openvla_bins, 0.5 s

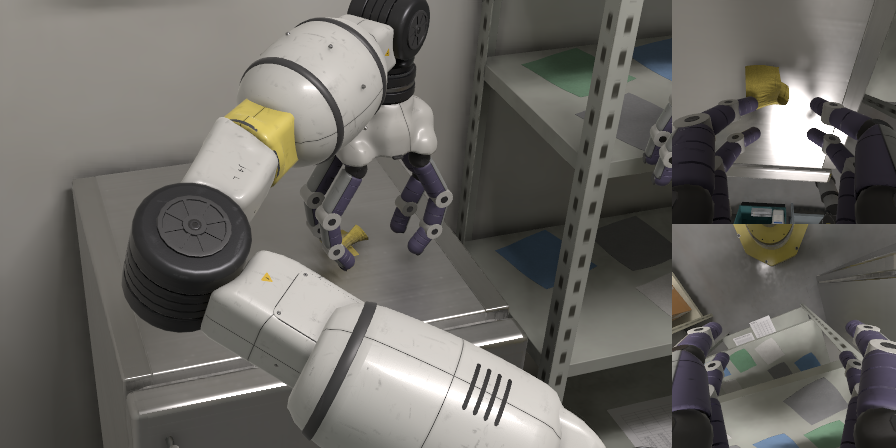R 572 -84 1500, -3 83 55, -100 -5 1, 202, tips 29 -117 235, 29 116 235, -29 116 235, -29 -116 235. L 55 19 1561, -4 83 55, 92 -18 34, 86, tips 30 55 235, 29 -56 235, -29 -56 235, -29 56 234. Camera 1768, 3 -83 -55

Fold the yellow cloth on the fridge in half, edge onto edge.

128 128 128 128 128 128 255 128 128 128 128 128 128 128 128 128 128 128 128 119 139 130 128 128 128 108 128 128 128 128 128 128 128 128 128 128 128 128
